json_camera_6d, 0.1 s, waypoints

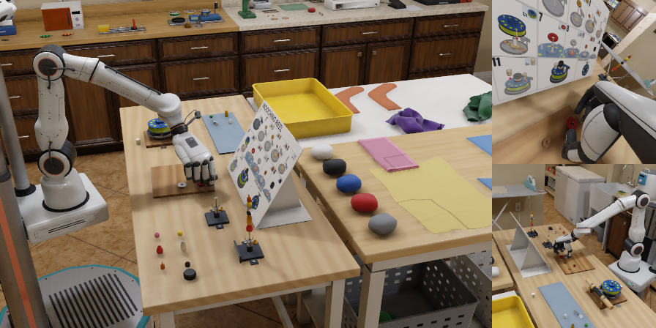R -161 69 1920, 1 88 48, 67 35 -66, 24, tips 23 35 154, 24 98 156, 9 62 105, -14 57 94, -30 56 84. Base. Camera 999, -2 -88 -48
{"arm": {"position": [-0.161, 0.069, 1.920], "rotation": [0.744, -0.326, 0.583, 0.668, 0.346, -0.659], "gripper": 0.024, "thumb": [0.023, 0.035, 0.154], "index": [0.024, 0.098, 0.156], "middle": [0.009, 0.062, 0.105], "ring": [-0.014, 0.057, 0.094], "little": [-0.030, 0.056, 0.084]}, "base": [0.000, 0.000, 0.000]}

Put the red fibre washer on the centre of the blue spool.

{"arm": {"position": [-0.160, 0.073, 1.922], "rotation": [0.751, -0.326, 0.574, 0.660, 0.346, -0.667], "gripper": 0.024, "thumb": [0.023, 0.035, 0.154], "index": [0.024, 0.099, 0.156], "middle": [0.009, 0.062, 0.105], "ring": [-0.014, 0.057, 0.095], "little": [-0.030, 0.056, 0.084]}, "base": [0.000, 0.000, -0.001]}
